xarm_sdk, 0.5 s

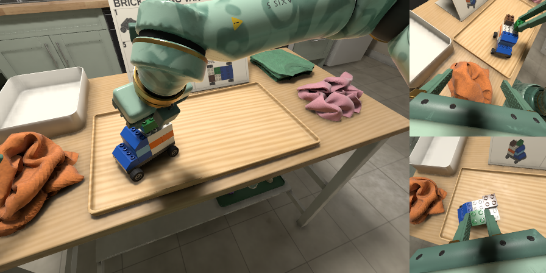R 545 -25 132, 54 23 -81, 39 -92 0, 30. L 562 232 149, 25 -56 -79, -91 -40 -1, 110. Base. Head -21 45. Camera 224 -29 381, 66 -25 -71, -35 -94 0
right.set_servo_cartesian([545.3, -25.3, 132.3, 180.0, -35.6, 22.9])
right.set_gripper_position(235)
left.set_servo_cartesian([562.2, 232.4, 149.0, -179.5, -38.3, -66.4])
left.set_gripper_position(850)
base.move(0.0, 0.0, 0.0)
head.move(-20.8, 45.1)

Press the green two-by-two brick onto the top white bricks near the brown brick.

right.set_servo_cartesian([548.0, -26.8, 125.5, 180.0, -35.6, 22.9])
right.set_gripper_position(119)
left.set_servo_cartesian([562.1, 232.3, 149.1, -179.5, -38.3, -66.5])
base.move(0.1, 0.0, 0.0)
head.move(-20.8, 45.3)
